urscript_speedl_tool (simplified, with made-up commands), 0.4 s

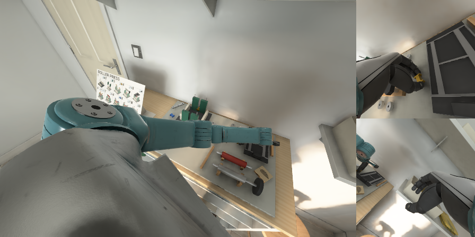R 509 319 -45, 21 88 42, 39 -47 79, 40, tips 15 19 124, 24 74 126, 6 74 125. L 356 592 378, 0 100 0, -4 0 -100, 22, tips 15 -28 124, 23 -65 126, 6 -65 125. Base. Head 51 47. Camera 1501, 0 73 68, 100 0 0

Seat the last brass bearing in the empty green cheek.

right: speedl(in_tool([0.000, 0.000, 0.000, 0.00, 0.00, 0.00]), a=5)
right: rq_move(148)
right: set_thumb([0.000, 0.000, 0.000])
right: set_index([0.000, 0.000, 0.000])
right: set_middle([0.000, 0.000, 0.000])
left: speedl(in_tool([-0.002, 0.000, -0.016, 0.00, 0.00, 0.00]), a=5)
left: rq_move(235)
left: set_thumb([0.000, 0.000, 0.000])
left: set_index([0.000, 0.000, 0.000])
left: set_middle([0.000, 0.000, 0.000])
set_base([0.000, 0.000, 0.000])
set_head([0.00, 0.00])
